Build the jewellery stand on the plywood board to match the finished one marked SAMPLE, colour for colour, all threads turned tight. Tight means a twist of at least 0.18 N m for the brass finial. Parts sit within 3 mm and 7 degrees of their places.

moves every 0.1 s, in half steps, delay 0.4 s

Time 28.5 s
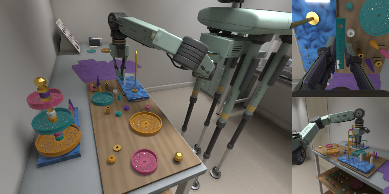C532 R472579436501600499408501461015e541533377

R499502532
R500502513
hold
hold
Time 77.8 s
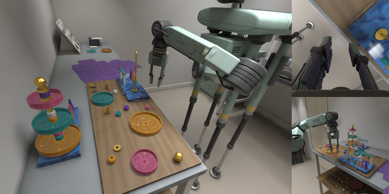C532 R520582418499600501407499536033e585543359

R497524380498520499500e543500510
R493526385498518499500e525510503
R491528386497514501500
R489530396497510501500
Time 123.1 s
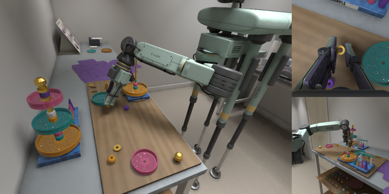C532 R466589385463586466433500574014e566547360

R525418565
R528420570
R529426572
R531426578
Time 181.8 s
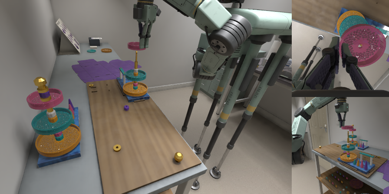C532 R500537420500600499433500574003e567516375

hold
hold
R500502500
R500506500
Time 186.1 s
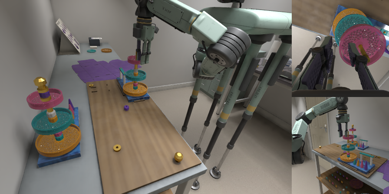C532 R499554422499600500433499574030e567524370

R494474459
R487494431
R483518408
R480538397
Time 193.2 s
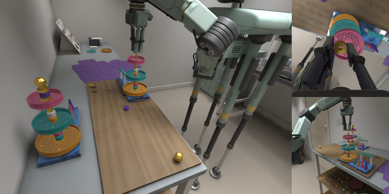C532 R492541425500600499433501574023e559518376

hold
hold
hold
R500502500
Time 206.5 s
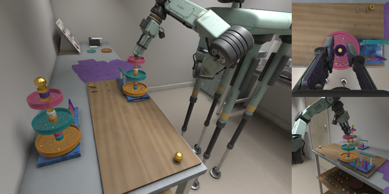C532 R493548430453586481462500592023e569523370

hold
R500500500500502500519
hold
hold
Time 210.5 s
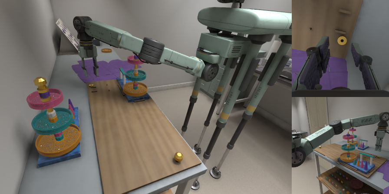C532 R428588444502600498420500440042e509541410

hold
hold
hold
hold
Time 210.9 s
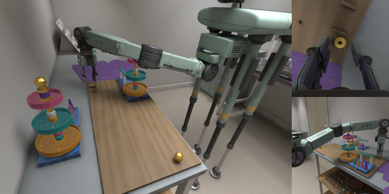C532 R427598445500600500426500433042e508547408

hold
Re505482504
Re510464508
Re508460512
Re510458514
Re509460516
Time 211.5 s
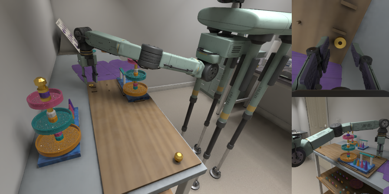C532 R427598445500600500426500433042e508547408

hold
hold
hold
R501516498
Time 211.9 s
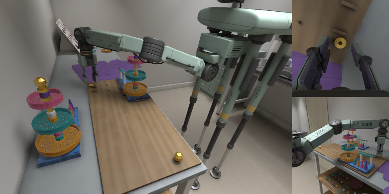C532 R427598445500600500426500433042e510539410

R501530498e497524486
R501534498e497528486
R500524500
R500510500
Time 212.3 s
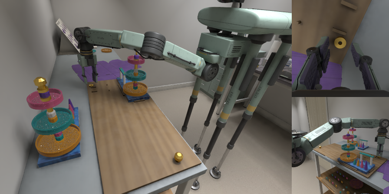C532 R427598445500600500426500433042e510536411

hold
hold
hold
hold
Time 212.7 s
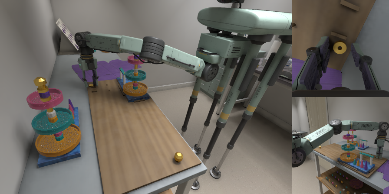C532 R427604445500600500426500433042e510540409

R500500500500500500471
hold
hold
hold
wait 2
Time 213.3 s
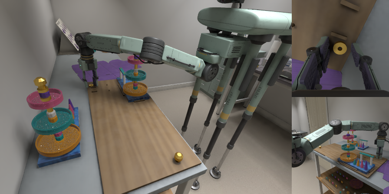C532 R427604445500600500426500433040e510541409

hold
hold
R500492500
R502478501
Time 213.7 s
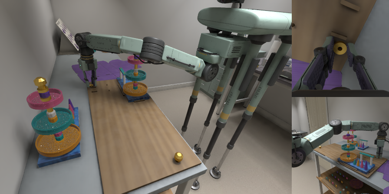C532 R427604445500600500426500433024e510541409

R506454500
R514426497e511480493
R526402493e520470486
R540396489500502500500e525468477
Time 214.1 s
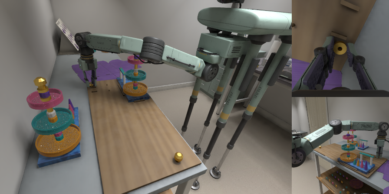C532 R427603445500600500426500433023e510540409

R554398488500508500500e533466469
R563402485501518498500e538466465
R572408484501526498500e539474459
R579412482501534498500e544476456
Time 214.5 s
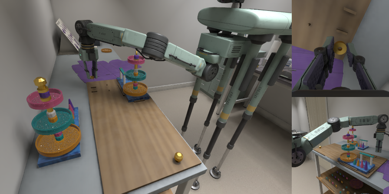C532 R431587444500600500426500433023e512536408

R584420480499534497500
R591424478499532497500
R596428478501524498500
R598432476501514498500
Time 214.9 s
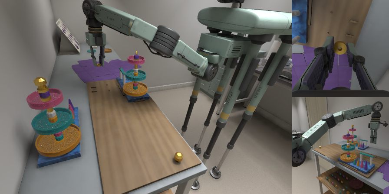C532 R444567441499600500417499444023e520529400

R601440475e558486458
R603446476e553500455
R603454476e556502457
R600464477
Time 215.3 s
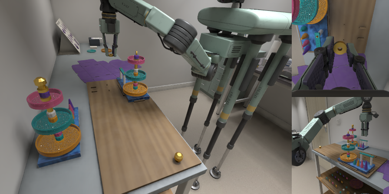C532 R462552437498600500408499461023e532522391

R582480481
R554498488
R528508493
hold
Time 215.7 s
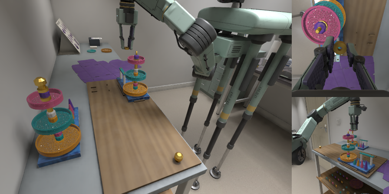C532 R483541432498600500407498462023e545521382

hold
hold
hold
hold
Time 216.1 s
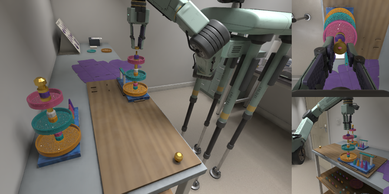C532 R493540429499600500407499462023e554521377

R500502500
R501506498
R499510497
R499512497
R500512500
R500512500
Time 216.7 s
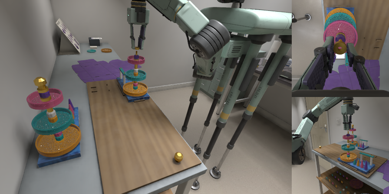C532 R493541430500600500407500462023e554521377

R500512500
R501512498
R501512498
R503510499
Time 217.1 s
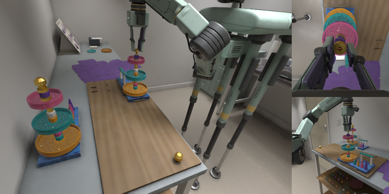C532 R493543429500600500407500462023e554522376

R502506501
R501502503
R499502502
hold
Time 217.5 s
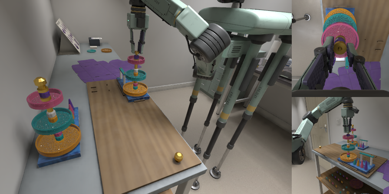C532 R493546429500600500407500462023e554523375

R497502501
R498504499
R498510499
R502510501
R502506501
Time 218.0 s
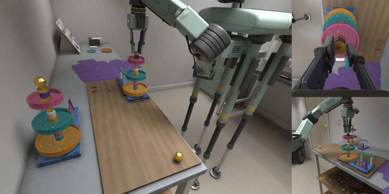C532 R493546429500600500408500462023e554524375

hold
hold
R500500500500500500521
hold
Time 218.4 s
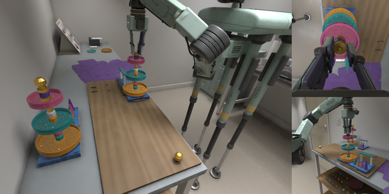C532 R493547429500600500407500462023e554524375

hold
hold
hold
hold
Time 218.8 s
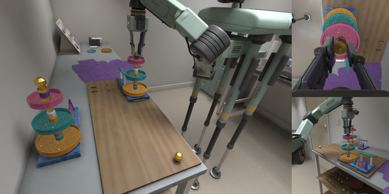C532 R493548429500600500407500462024e554524374

hold
R501494498
R501484496
R506484483
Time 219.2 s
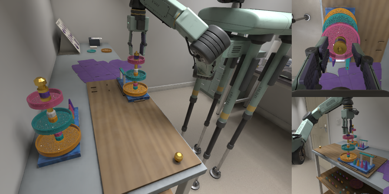C532 R493548429500600500407500462044e554524374

R516492463500496500500
R525508437501490498500
R535522417501484498500
R539532406500480500500
R540536402500476500500e586528463
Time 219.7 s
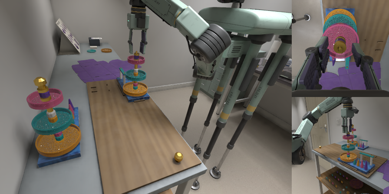C532 R493545428500600500407500462044e555524375

R540540404500474500500e598510477
R540542404500472500500e596510482
R540544402498468499500
R540546402498468499500e579522489
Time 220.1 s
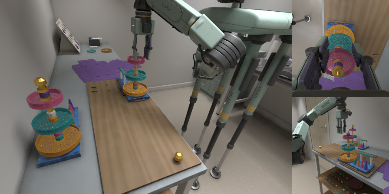C532 R500549413500600500412500453044e566529367

R539544406500468500500e583506501
R538544408500466500500e577504505
R539546406498466499500
R539548406498468499500
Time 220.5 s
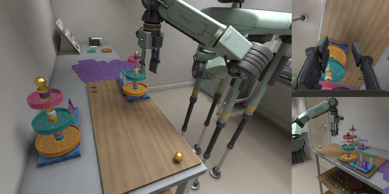C532 R508558393500600501423500436044e585533362

R538546408500470500500
R539546406500470500500
R539548406498472499500e541516504
R539550406498474499500e540496513
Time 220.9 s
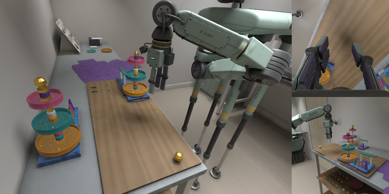C532 R516567373500600501440500420044e601536362

R539550406498478499500e534498511
R538548408498482499500
R535550411498488499500
R531546422
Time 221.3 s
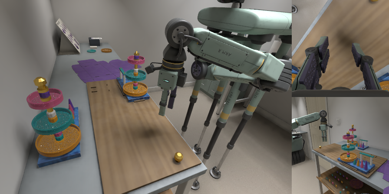C532 R524577354500600501458501409044e610542362

R525538437
R517524459499500502500
R507512481
hold
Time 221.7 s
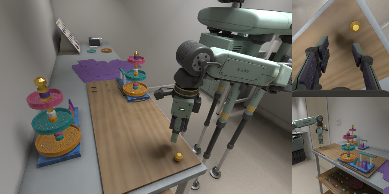C532 R532587335500600501470501404044e615544363

R500500500498500499500
hold
R500500500
hold
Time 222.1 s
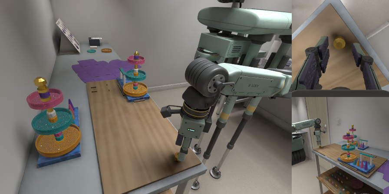C532 R536593326500600501471501404044e617548362

hold
R497510503500506500500
R496522505500510500500
R495534507500512500500
R496538505500510500500
R497530503
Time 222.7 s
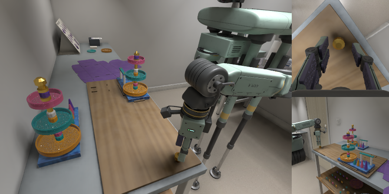C532 R536593326500600500471500404044e617548362

R500520500500502500500
hold
hold
hold
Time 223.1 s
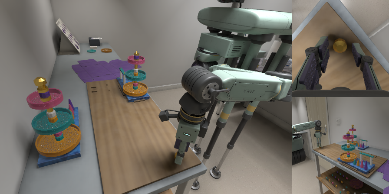C532 R535599327500600500464500407044e617551361

hold
hold
R500500500500500500470
hold
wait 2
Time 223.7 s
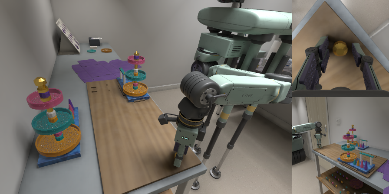C532 R535601327500600500463500407044e617552361

hold
hold
hold
hold
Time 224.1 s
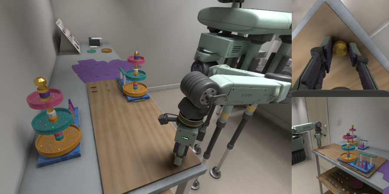C532 R535601327500600500463500407028e617552361

R497496503
R492486510
R481470523500494500500
R468456541500488500500
